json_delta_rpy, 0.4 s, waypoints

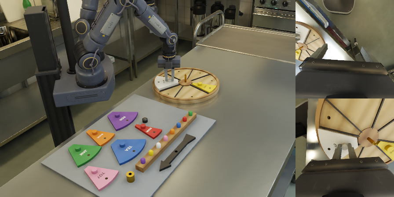R 454 -189 899, 0 0 -100, 96 -29 0, 20. L 413 114 1078, 0 0 -100, 0 100 0, 110. Base. Camera 147 -1597 1666, 11 85 -52, 98 -17 -6

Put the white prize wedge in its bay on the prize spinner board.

{"right": {"position": {"x": 0.3, "y": 0.4, "z": -8.0}, "grip": 0.33}, "left": {"position": {"x": 0.1, "y": 0.1, "z": -0.1}, "rotation": {"roll": 0.1, "pitch": -0.1, "yaw": 0.0}}, "base": {"forward": -0.1, "left": 0.0, "turn_left": 0.0}}
